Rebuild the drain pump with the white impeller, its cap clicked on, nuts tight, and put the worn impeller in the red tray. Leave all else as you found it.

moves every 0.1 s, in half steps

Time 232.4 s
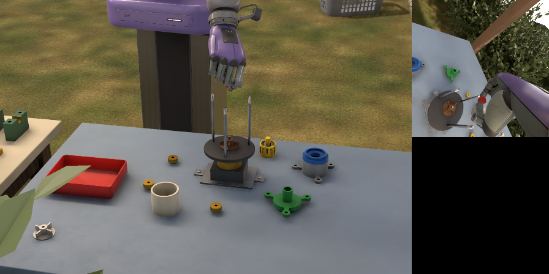C528 R505634555480598497526502404000t518536604i519560604m507533570r492529564l483531557e495586606

R462460502500498500500t500506497
R432486500
R407510500502496501500
R401538500502496501500i501494497
R404560501500496500500
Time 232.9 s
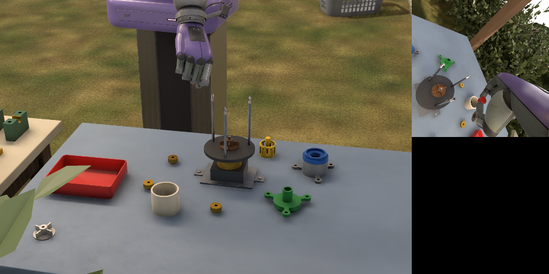C528 R486636555480598497529503404000t518536603i519560604m507533570r492529564l483531557e480584606

R417582500500496500500
R431594502500496500500
R446604502500496500500
R458606501500496500500
R468610502500496500500
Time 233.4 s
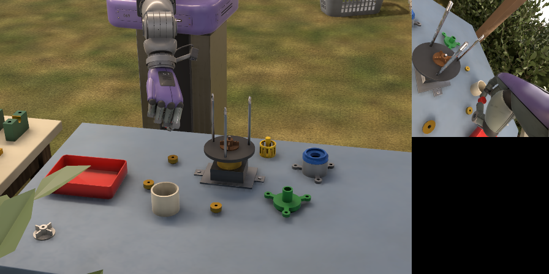C528 R471661554480598497533503406000t518537603i518560605m507533570r492529564l483531557e466604606

R477610502500496500500
R485608502500496500500
R491598502500496500500
R495578503500496500500
R497556503
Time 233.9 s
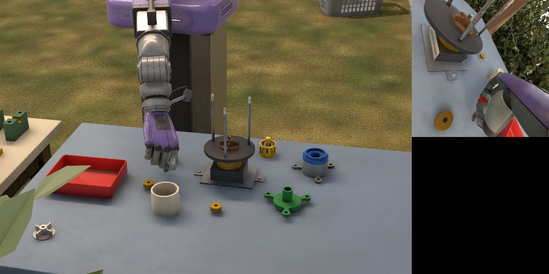C528 R469686555480598496536504407000t518537603i518560605m507533570r492529564l483531557e463626605

R498528501
hold
hold
R499498502
R499498502
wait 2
R499502502501500498500t501505498i502493496
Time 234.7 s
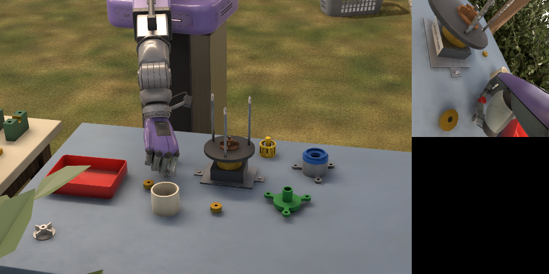C528 R469689555480598496536504407000t518537603i518560605m507533570r492529564l483531557e463629605

R499506502
R499506502502500499500
Rt500504499i500495497
R498498501500500500500t500501499i500498499r500500499
Rt500500499i500501500r500500501
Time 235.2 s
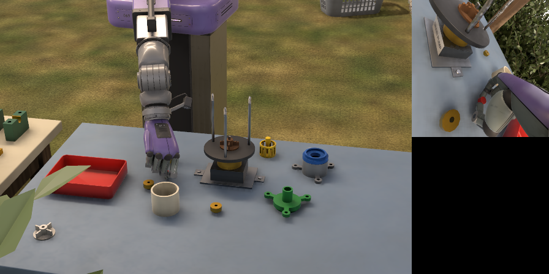C528 R469690555481598497536504407000t518536604i519560605m507533570r492529564l483531557e463630604

Rt500499499r499500500
Rt500499500i500501500r500500499
Rt500498500r500500499
Rt500496500i499503500
Rt500492502i499507501m500500505r500500503l500500503
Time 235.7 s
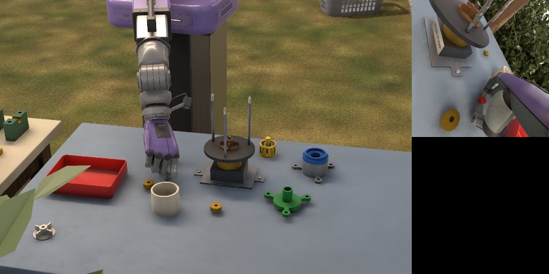C528 R469690555481598497536504407000t518534603i519563605m507533570r493529564l483531557e463630604

Ri499506501m500501510r499501507l500500505
Rt500496500i499503500m500502511r499501505l500501510
Rm499503510r499500503l500501506
Rt500500499m499503507r500501503
Rm500501504r500501503l500501502
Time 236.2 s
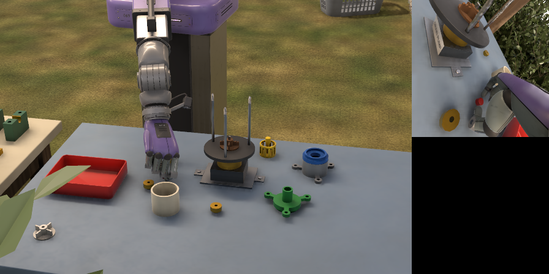C528 R469690555481598497536504407010t518527603i518568605m506535584r492530572l482531564e463630604

Rm500501503r500501503l500501502
Rr499501503l500501502
Rr499501503l500501502
R499488502l500501502
R499470502r500500502l500500504
R499454502
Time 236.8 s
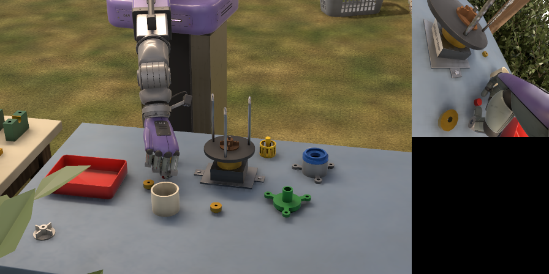C528 R469688555481598497536504407010t518527604i518568605m506536586r491531577l482533568e463628604

R498446501
R498456501
R499476502
hold
hold
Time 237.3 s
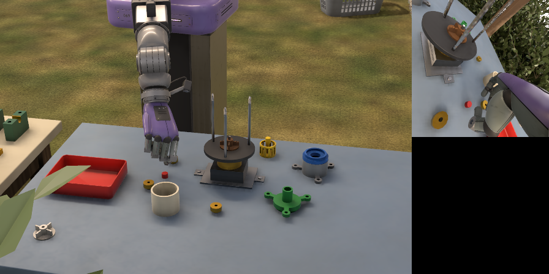C528 R469679555481598497536504407010t518527604i518568605m506536586r491531579l482532570e463621605

hold
R498498501t500499502i500501502
Rt500495507i498509509
Rt502482515i497522514
Rt500470516i498528511
Rt499470511i500523505
Ri501515499
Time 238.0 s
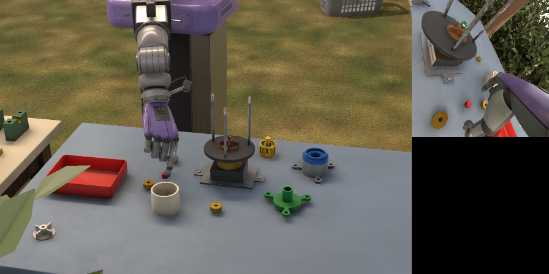C528 R469679555481598497536504407052t518500622i515597620m506536586r491531579l482532570e463621605

Rt499490500
Rt499496500i500503499
Rt498498500
R499484502t498504500i500497501
R499460502500502500500t499508500i500494502
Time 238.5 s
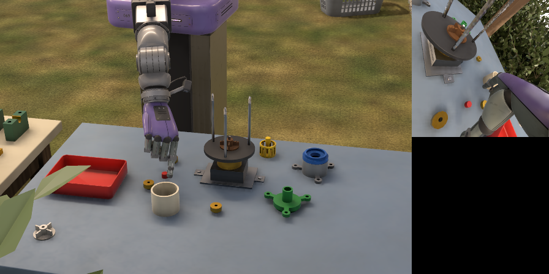C528 R469679555481598497536504407064t516491622i516603619m506536586r491531579l482532570e463620605

R504432501498504499500t499511500i500491503
R510408501498504499500t500511500i500490503
R518394503498506499500t500511500i500490502
R529388502498506501500t500511500i500489502
R543390501498506501500t499509500i499489501
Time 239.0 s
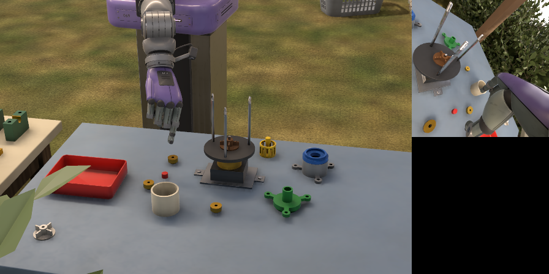C528 R473656555481598496532503405040t515507622i516588622m506536586r491531579l482532570e467602607

R556398501498506501500t499507500i499491501
R570408502498506499500t500505500i500491500
R584420502498506499500t500504500i500490500
R595438501498506499500t500505500i500491500
R601458500496506499500t500507500i500497500
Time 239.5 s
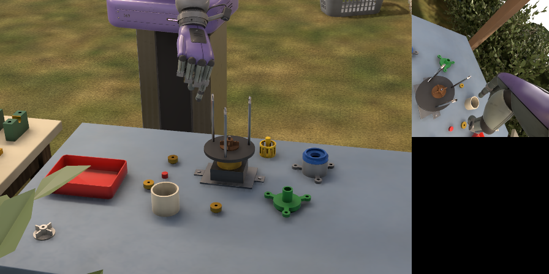C528 R492634555480598496527501404023t515516622i515573623m506536586r491531579l482532570e484585607

R589482501t500508500i500498500
R568506502498502499500t500500499i500495499r500500499
R539532500500502500500t501505498i501490499m500499497r500499496l501500498
R516556500t500502500i500501500m500500501r500500499l500500501
R501576502m500500501
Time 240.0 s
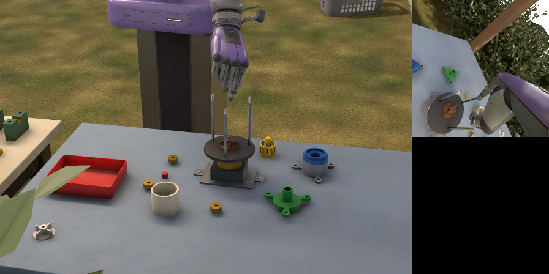C528 R507636555479598495524500403013t515523621i516565623m506536585r491531577l482532569e497588607

R498590501i499505500
R498588501
R498568501
R498542501
R498516501
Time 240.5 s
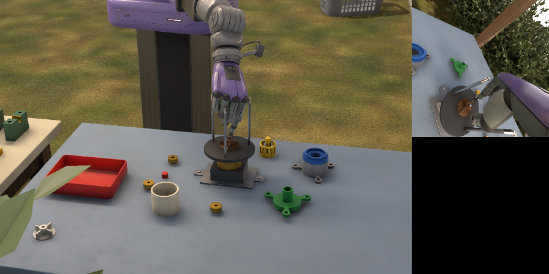C528 R507657555480598495524500403014t515524622i515570623m506536587r491531578l481532570e497604606

hold
hold
hold
hold
R499506502500490500500
R499514502500480500500
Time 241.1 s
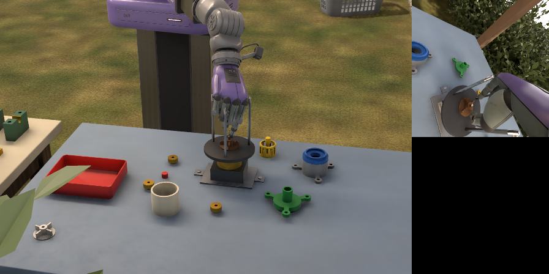C528 R507659555480598494529500404014t515524622i515570623m506536587r491531578l481532570e496605606

R499522502498482499500
R499524502498488499500
R499522502
R498516501
R498508501
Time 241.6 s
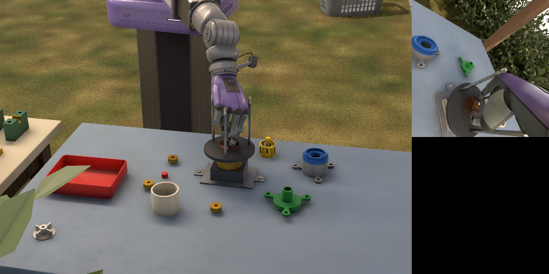C528 R507664555480598492536500407014t515524622i515570623m506536587r491531578l481532570e494609607

hold
hold
Rt500503499i500501500
Rt500507499i500498500
Rt500506500
hold
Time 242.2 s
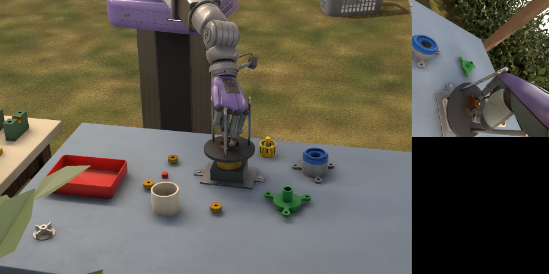C528 R507664555480598492536500407008t515529622i515569623m506536587r491531578l481532570e494610607

Rt500503500i500498500
Rt500504500i500498500
Rt500504500i500498500
Rt500504500i500498500
Rt500504500i500498500
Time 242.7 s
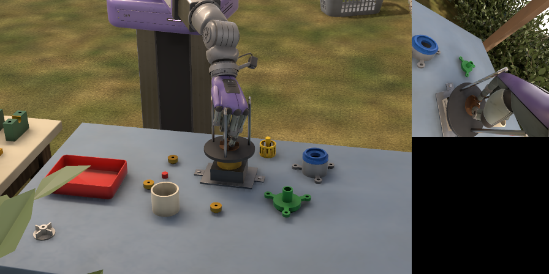C528 R507664555480598492536500407002t515534622i515566623m506536587r491531578l481532570e494610607

Rt500499500i501497500
Ri501496500
Ri501495499
Ri500495499
hold
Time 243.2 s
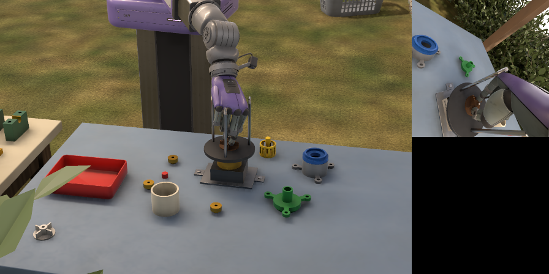C528 R507664555480598492536500407002t515532622i516561622m506536587r491531578l481532570e494610607

Rt500504499i500499500m500500499l501500500
Rt501510497i501494499m500499497r500499496l501500498
Rt502515494i502488497m500498496l502499496
Ri502487497m500498496r500499496
Rt501514495i502484495m500498496r500499496l502500496
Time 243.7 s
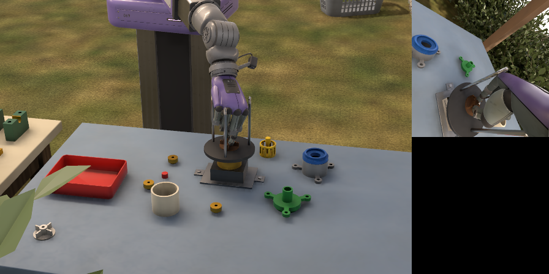C528 R507664555480598492536500407000t515535621i516561622m506534583r491530575l483531566e494610607

Rm500498496r500499496l502500496
Rm500499496r500499496
Ri502486496m501499496r500499496l501499496
Rt502515495m501499496r500499496l500499496
Rm500499496r500499496
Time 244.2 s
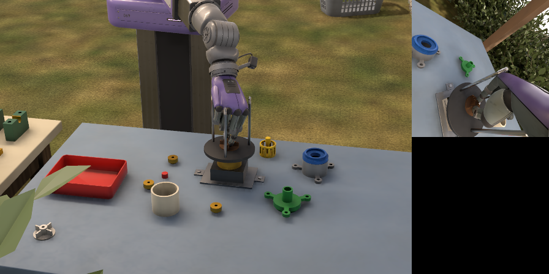C528 R507664555480598492536500407000t515535622i516561622m507532577r492529570l483530560e494610607

R499492502m500499496r500499496l500500498
R499482502m500499496r500500496l501501498
R499474502
R498470499m500500497r500500497
R498466499
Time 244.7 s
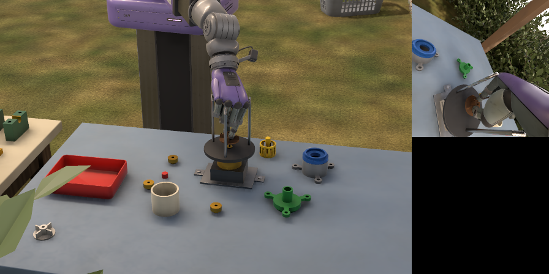C528 R507660555480598492536500407000t515535622i516561622m507531572r492529566l484531557e494606607

R498462501m500501498r500500497
R499446502
R499424502
R498406501
R498402501
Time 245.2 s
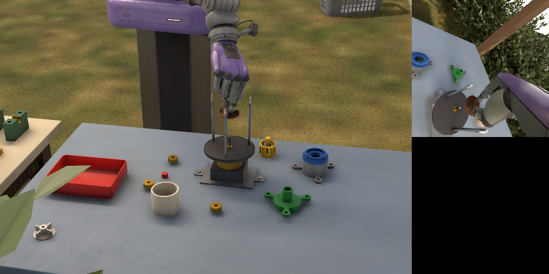C528 R507642555480598492536499407000t515535622i516561622m507532570r492528565l484531557e494594607

R494412500
R487434501
R465462499
R437482495
R412500495
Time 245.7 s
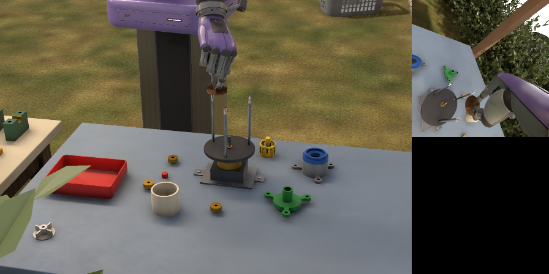C528 R501630554481598492536500407000t515535622i516561622m507532570r492528565l484531557e489582607

R394512494
R385522496
R387528496500502500500
R388532494
R389534495
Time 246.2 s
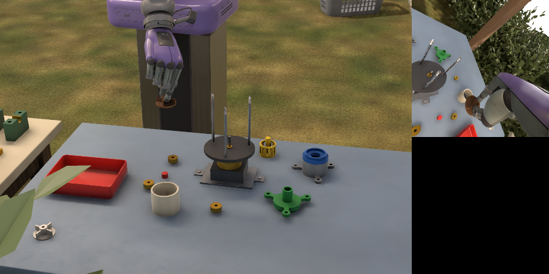C528 R470637552481598492535499406000t515535622i516561622m507532570r492528565l484531557e466587606

R391540495499502502500
R393542496
R394548494
R396552495
R400560496
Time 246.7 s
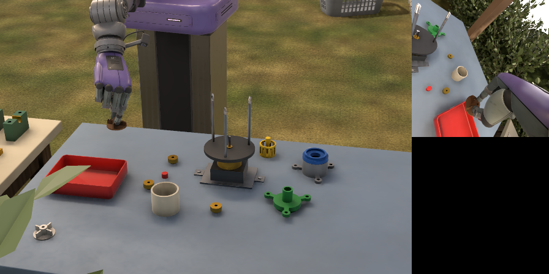C528 R445648551481598492535499406000t515535622i516561622m507532570r492528565l484531557e444597605

R407566498499502502500
R416572498
R430578498
R451574499500502500500
R473560501
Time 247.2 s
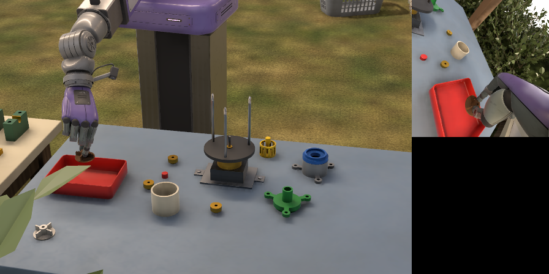C528 R425669550481598493533500406000t515535622i516561622m507532570r492528565l484531557e429612603

R489536501
R498516501
hold
hold
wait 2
R497512503497500497500
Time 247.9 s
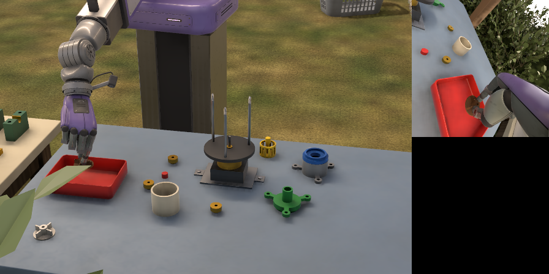C528 R425672550480598493533500406000t515535622i516561622m507532570r492528565l484531557e428617602

R495526503495500495500
R495536503497500495500
R498534501
R499530502
R499526502
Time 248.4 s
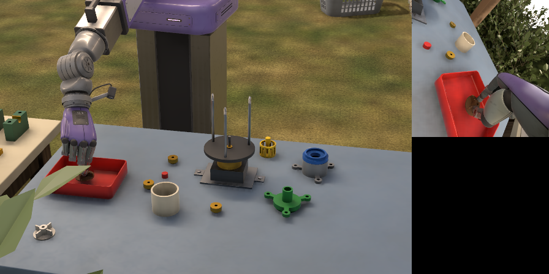C528 R424680550483598491533497406000t515535622i516561622m507532570r492528565l484531557e426624603

R499516502
R499510502
hold
Rt502510497i502488497
Rt501503499i501496499r500500499l500500501
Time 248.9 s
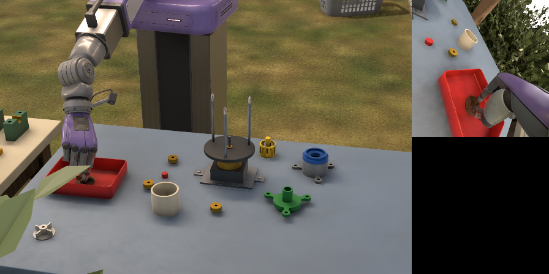C528 R424683550483598491533497406000t515535622i516561622m507532570r492528565l484531557e426626603

Rt500500499i500501500r500500501l501500500
Rt500500499r499500500l501500500
Ri499502500r500500499l501500500
Rt500499500r500500499l499500500
Rt500497500i499503500l499500500
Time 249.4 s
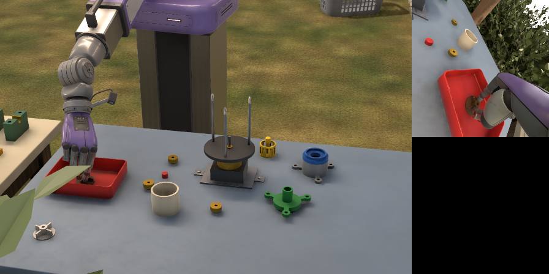C528 R424683550483598491533497406000t515533622i516563622m507532570r492528566l484531556e426626603

Rt500493500i499507500m500500504r500500503l500500505
Rt500492500i499509500m500501507r500501506l500500505
Ri500506500m500500509l500501509
Rm499502510l499500505
Rm499502506r499501503l500500506
